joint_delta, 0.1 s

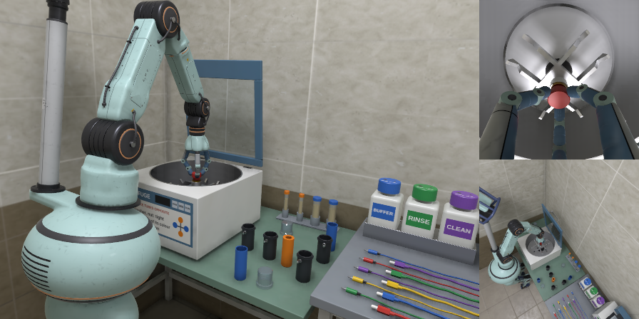R joints -7 15 123 -2 34 86, 376 48 924, 0 0 -100, 23 -97 0, 30, tips 0 -23 146, 20 11 146, -20 12 146. Torso joints 267. Base. Camera -602 -764 1296, 82 52 -24, 54 -84 4

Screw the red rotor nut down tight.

R499497505495494800485t500513495i482492491m516488491 B500500500
